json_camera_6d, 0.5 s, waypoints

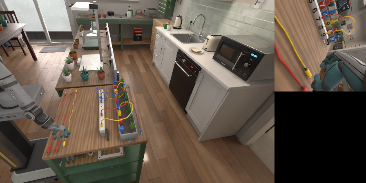R -445 283 800, 2 96 26, 98 -7 18, 12, tips 14 22 91, 14 57 91, 5 36 62. Base. Camera 1595, 6 -78 -63
{"arm": {"position": [-0.445, 0.283, 0.800], "rotation": [-0.196, -0.255, 0.947, 0.980, -0.074, 0.183], "gripper": 0.012, "thumb": [0.014, 0.022, 0.091], "index": [0.014, 0.057, 0.091], "middle": [0.005, 0.036, 0.062]}, "base": [0.000, 0.000, 0.000]}

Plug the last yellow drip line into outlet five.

{"arm": {"position": [-0.447, 0.321, 0.824], "rotation": [-0.196, -0.255, 0.947, 0.980, -0.075, 0.183], "gripper": 0.012, "thumb": [0.014, 0.022, 0.091], "index": [0.014, 0.057, 0.091], "middle": [0.005, 0.037, 0.062]}, "base": [0.000, 0.000, 0.000]}
